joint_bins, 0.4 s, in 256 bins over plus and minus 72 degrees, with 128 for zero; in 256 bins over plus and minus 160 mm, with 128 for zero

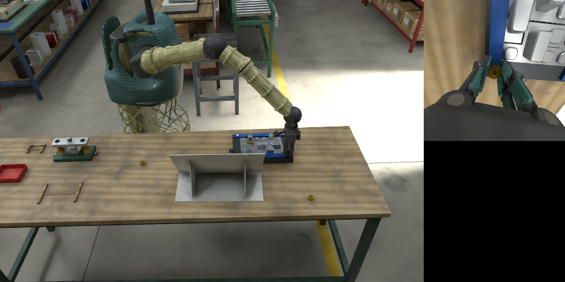R joints 118 16 0 69 -9 -48 -11, 906 -427 63, 0 1 -100, -4 100 1, 25. Torso joints 698. Base. Camera 925 -1811 1276, -23 73 -64, 97 25 -5

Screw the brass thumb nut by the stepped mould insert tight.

127 118 112 128 154 129 195 48 128 128 128 128
